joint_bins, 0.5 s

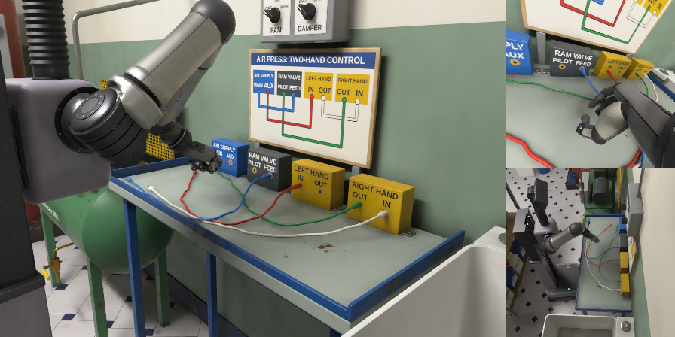R joints 133 8 47 131 68 70 2, 428 4 81, 36 29 -89, 63 -78 0, 8, tips 15 25 91, 15 54 92, 5 36 62, -8 34 55. Torso joints 698. Base. Camera -270 -772 386, 73 63 -27, 66 -75 1

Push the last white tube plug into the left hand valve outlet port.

110 72 154 96 128 132 128 24 128 128 128 128 128 128 128 128 128 128 128 128 128 128 128 128
